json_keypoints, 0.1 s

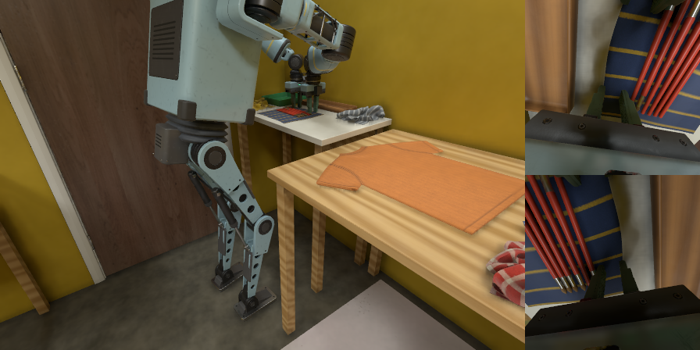R 505 10 813, 0 0 -100, 99 -12 0, 25. L 524 135 813, 0 0 -100, -99 11 0, 26. Base. Camera -471 -869 1127, 54 72 -44, 78 -62 -6
{"right": {"points": [504.6, 9.8, 933.1, 482.4, 12.2, 813.1, 527.3, 6.9, 813.2]}, "left": {"points": [524.7, 135.3, 933.2, 501.1, 137.9, 813.3, 547.2, 132.5, 813.1]}, "base": [0.0, 0.0, 0.000]}

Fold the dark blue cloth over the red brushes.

{"right": {"points": [504.8, 9.9, 931.9, 482.5, 12.3, 811.9, 527.4, 7.0, 812.0]}, "left": {"points": [525.1, 135.4, 930.2, 501.1, 138.0, 810.4, 547.4, 132.6, 810.0]}, "base": [0.0, 0.0, 0.001]}
